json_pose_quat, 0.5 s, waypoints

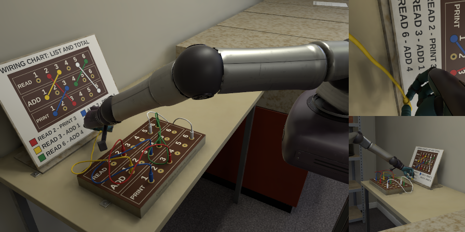R 741 116 45, 22 -61 -76, 94 33 0, 1, tips 17 35 106, 18 58 108, 6 45 62, -10 43 56, -22 42 51. Base. Camera 94 694 612, 44 -73 -52, -85 -52 0
{"arm": {"position": [0.741, 0.116, 0.045], "rotation": [0.283, 0.543, 0.764, -0.201], "gripper": 0.001, "thumb": [0.017, 0.035, 0.106], "index": [0.018, 0.058, 0.108], "middle": [0.006, 0.045, 0.062], "ring": [-0.010, 0.043, 0.056], "little": [-0.022, 0.042, 0.051]}, "base": [0.000, 0.000, 0.000]}

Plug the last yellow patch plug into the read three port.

{"arm": {"position": [0.739, 0.095, 0.085], "rotation": [0.191, 0.566, 0.790, -0.136], "gripper": 0.000, "thumb": [0.018, 0.042, 0.103], "index": [0.020, 0.051, 0.104], "middle": [0.006, 0.045, 0.063], "little": [-0.021, 0.041, 0.051]}}
